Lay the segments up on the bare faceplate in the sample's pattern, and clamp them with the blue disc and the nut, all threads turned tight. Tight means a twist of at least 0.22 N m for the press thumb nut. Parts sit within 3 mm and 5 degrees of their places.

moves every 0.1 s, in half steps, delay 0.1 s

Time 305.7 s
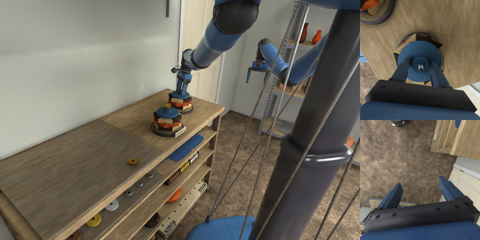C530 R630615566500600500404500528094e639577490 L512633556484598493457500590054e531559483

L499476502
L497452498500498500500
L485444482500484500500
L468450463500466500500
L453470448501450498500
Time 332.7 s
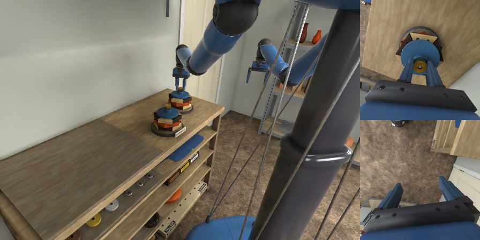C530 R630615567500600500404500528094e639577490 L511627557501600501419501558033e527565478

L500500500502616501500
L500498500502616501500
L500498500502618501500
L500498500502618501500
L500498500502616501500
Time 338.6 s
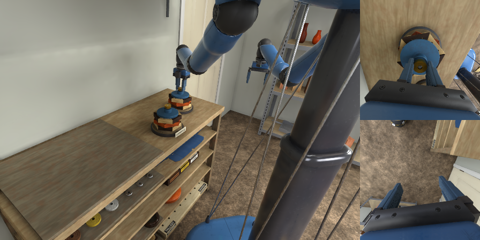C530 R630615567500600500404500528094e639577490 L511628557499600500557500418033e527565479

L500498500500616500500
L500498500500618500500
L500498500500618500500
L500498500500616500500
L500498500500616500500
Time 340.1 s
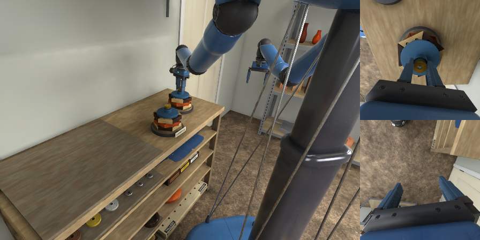C530 R630615567500600500404500528094e639577490 L511628557501600500452500588033e527565479

L500498500500618500500
L500498500500616500500
L500498500500616500500
L500498500500618500500
L500498500500616500500
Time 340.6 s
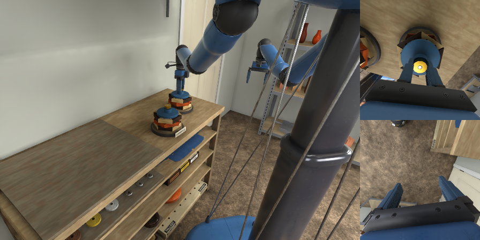C530 R630615567500600500404500528094e639577490 L511628557500600499568500574033e527564479

L500498500500608500500
L500498500500566500500
L500498500500522500500
hold
hold
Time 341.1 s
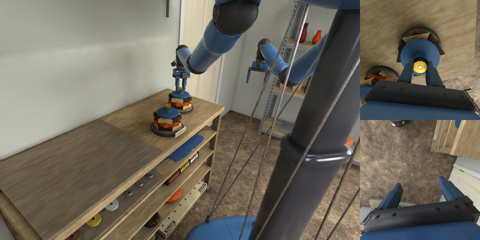C530 R630615567500600500404500528094e639577490 L511628557500600499591500541033e527564479

L500498500500500500510
L500498500500500500509
hold
hold
L499500497500476500500
L501500498500434500500
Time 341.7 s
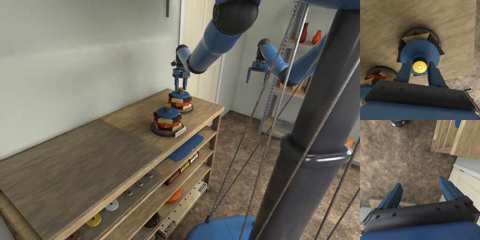C530 R630615567500600500404500528094e639577490 L511628557500600500588500548042e527564479

L501500498500406500500
L501498498500398500500
L500500500500396500500
L500500500500396500500
L500498500500396500500
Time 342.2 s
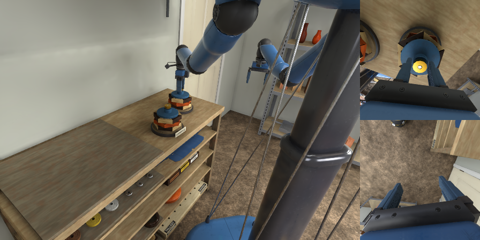C530 R630615567500600500404500528094e639577490 L511628557500600500501500600042e527565479

L500498500500396500500
L500498500500396500500
L501500498500396500500
L501500498500396500500
L500500500501396498500
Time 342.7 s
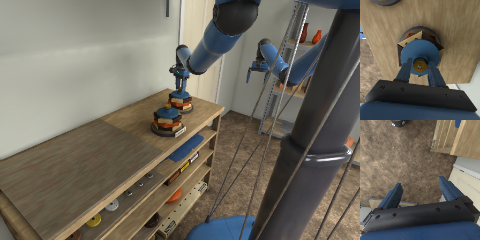C530 R630615567500600500404500528094e639577490 L511628557500600501416500555042e527565478

L500500500501396498500
L498500499500396500500
L500498500500398500500
L501498498498398499500
L501500498498396499500
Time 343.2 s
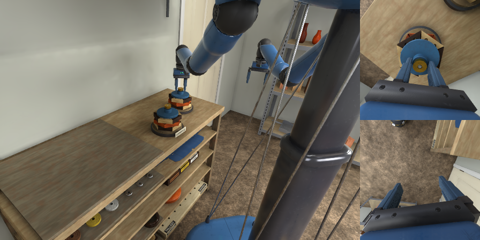C530 R630615567500600500404500528094e639577490 L511628557500600501405501469042e527565478

L500500500500396500500
L500498500500420500460
L500498500500462500460
L500498500500490500460
hold
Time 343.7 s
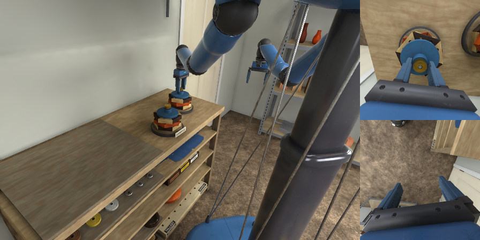C530 R630615567500600500404500528094e639577490 L511628557500600500437500422034e527565478

L500500500500502500466
hold
hold
hold
L500500500500548500500
L500500500500596500500
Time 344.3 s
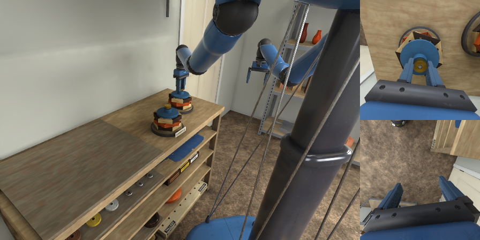C530 R630615567500600500404500528094e639577490 L511628557500600500426500433033e527565478

L500500500500612500500
L500500500500612500500
L500500500500612500500
L500500500500614500500
L500500500501614498500
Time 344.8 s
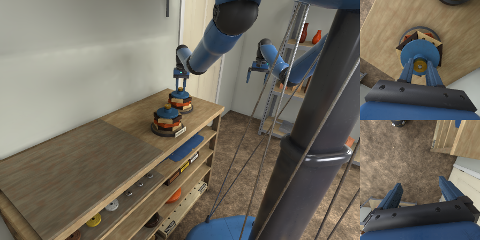C530 R630615567500600500404500528094e639577490 L511628557500600500403500523033e527565479

L500500500501612498500
L500500500500612500500
L500500500500614500500
L500500500500614500500
L500500500500604500500
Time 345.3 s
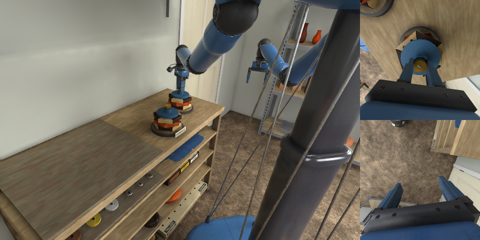C530 R630615567500600500404500528094e639577490 L511628557501600500476500597033e527565479

L500500500500564500500
L500500500500524500500
hold
hold
L500500500500532500500
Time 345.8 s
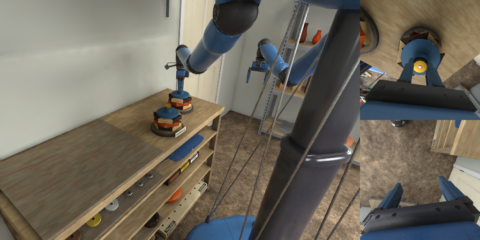C530 R630615567500600500404500528094e639577490 L511628557501600499515500599033e527564479

L500500500502566501500
L500500500500578500500
L500500500500574500500
L500500500500546500500
L500500500500518500500
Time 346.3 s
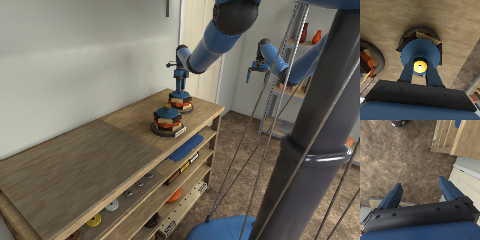C530 R630615567500600500404500528094e639577490 L511628557500600500565500576034e527564479

hold
hold
L500500500500540500500
L500500500500574500500
L501500498500552500500
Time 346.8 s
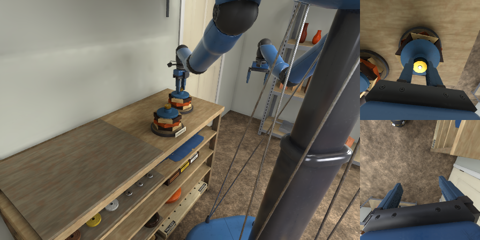C530 R630615567500600500404500528094e639577490 L511628557500600500581500559034e527564479

L501500498500518500500
hold
hold
L500500500500500500510
hold
hold
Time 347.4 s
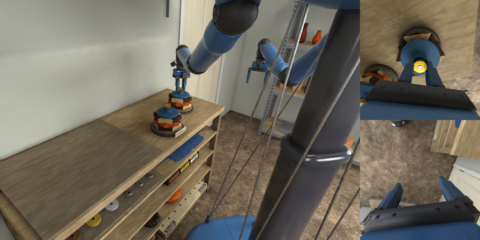C530 R630615567500600500404500528094e639577490 L511628557500600499589500545035e527565479

hold
L500498500500496500500
L501498498500474500500
L502498497500452500500
L501500498500442500500
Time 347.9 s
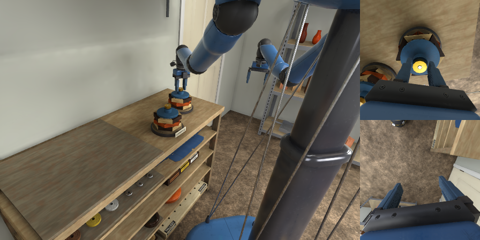C530 R630615567500600500404500528094e639577490 L511628557500600499582500557043e527565479

L500500500500444500460
L500498500500466500460
L498498499500490500460
hold
L501500498500500500464
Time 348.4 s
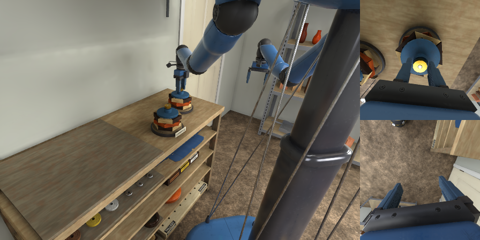C530 R630615567500600500404500528094e639577490 L511628557500600499559500580033e527565479

hold
hold
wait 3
L501500498500512500500
L501500498500524500500
L499500497500520500500
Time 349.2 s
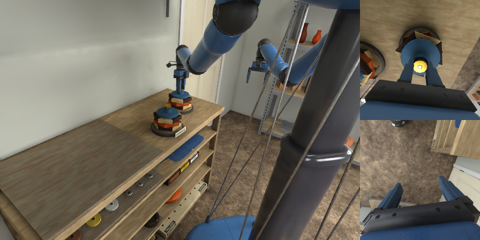C530 R630615567500600500404500528094e639577490 L512628557500600500565500576033e527565479

L498500499
hold
hold
L498500499500514500500
L500500500500524500500
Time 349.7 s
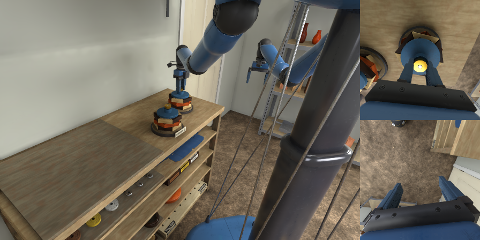C530 R630615567500600500404500528094e639577490 L512628557500600500570500572034e527565479

L500500500500518500500
hold
hold
L501500498500514500500
L501500498500524500500
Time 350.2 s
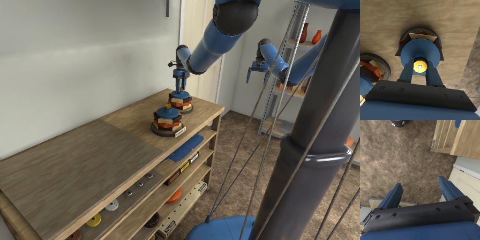C530 R630615567500600500404500528094e639577490 L512628557500600500579500561034e527565479

L498498499500518500500
hold
hold
L500498500500528500500
L500500500500552500500
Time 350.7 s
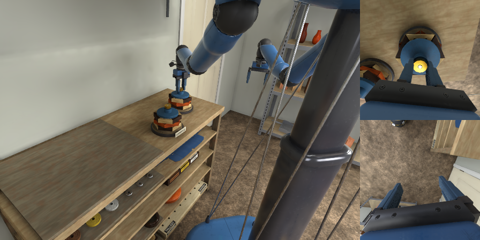C530 R630615567500600500404500528094e639577490 L511628557500600499587500550033e527565479

L500500500500538500500
hold
hold
L501500498500502500527
hold
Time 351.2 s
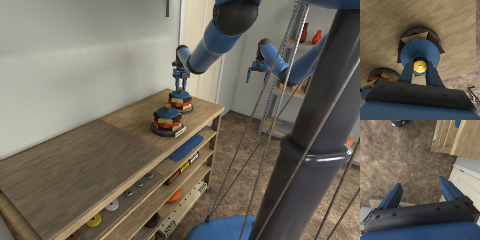C530 R630615567500600500404500528094e639577490 L511628557500600499593500536033e527565479

hold
L500498500
hold
hold
L500496500
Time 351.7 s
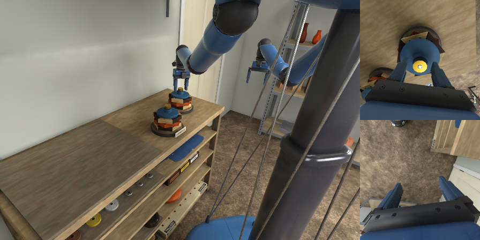C530 R630615567500600500404500528094e639577490 L512628557500600499594500535060e527565479

L500482500503500502500
L499464497506500501500
L502458485513494501500
L505460471521486500500
L510472453524478498500
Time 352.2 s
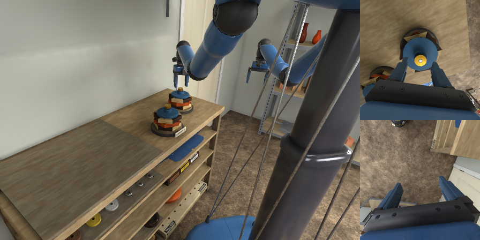C530 R630615567500600500404500528094e639577490 L512619554499600510592497540060e528574471

L511482440527470497500
L513486427524466495500
L515486417518464492500
L515488412511462492500
L516488410504460493500
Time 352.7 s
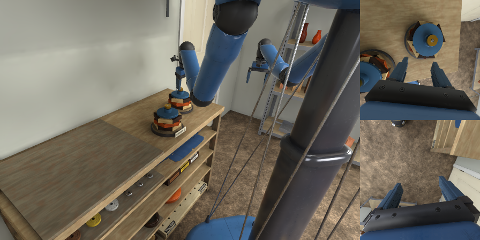C530 R630615567500600500404500528094e639577490 L516614531497596529572482567060e533593446

L514490418499464493500
L510494437493474496500
L506496460490484497500
hold
hold
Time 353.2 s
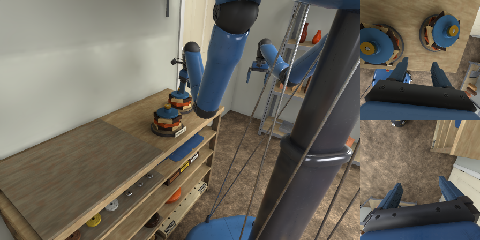C530 R630615567500600500404500528094e639577490 L518613519495597525558482579060e535597437

hold
L501500498
hold
hold
hold
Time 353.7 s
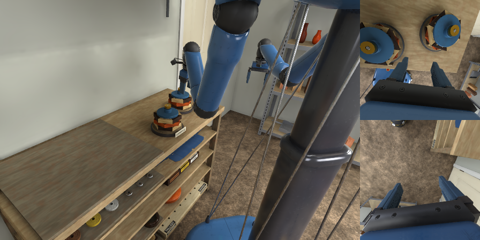C530 R630615567500600500404500528094e639577490 L518613519495597525558483579060e535597437

hold
hold
hold
hold
hold
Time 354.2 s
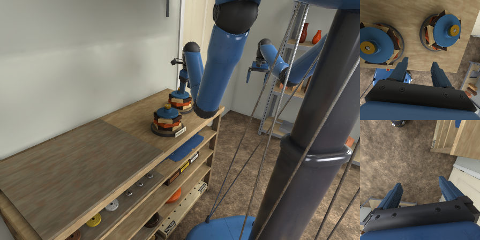C530 R630615567500600500404500528094e639577490 L518613519495597525559483579060e535597437

hold
hold
hold
hold
hold
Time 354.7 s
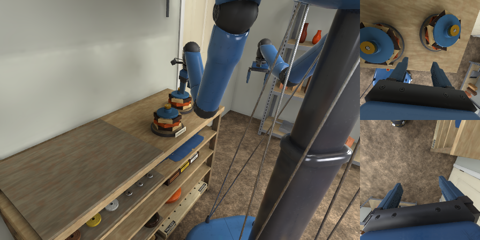C530 R630615567500600500404500528094e639577490 L518613519495597525559483579060e535597437

done
